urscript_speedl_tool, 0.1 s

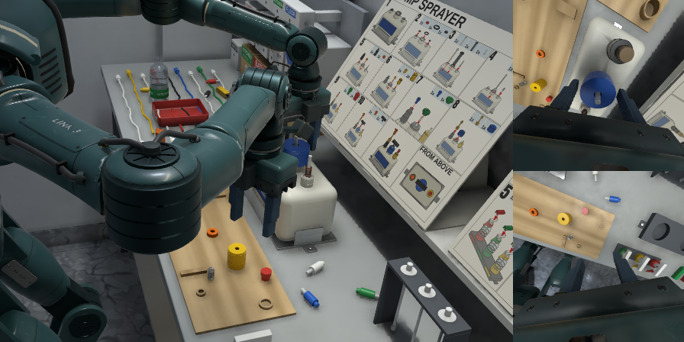R 29 504 714, 0 100 -1, 79 0 -61, 52. L 115 531 1010, 0 100 0, 85 0 52, 70. Base. Camera 689, 4 50 86, 100 -7 0

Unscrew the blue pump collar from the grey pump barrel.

speedl(in_tool([0.000, 0.000, 0.000, 0.00, 0.00, 0.00]), a=5) # right
rq_move(135) # right
speedl(in_tool([-0.005, -0.001, 0.001, 0.00, 0.01, 2.12]), a=5) # left
rq_move(92) # left
set_base([0.000, 0.000, 0.00])
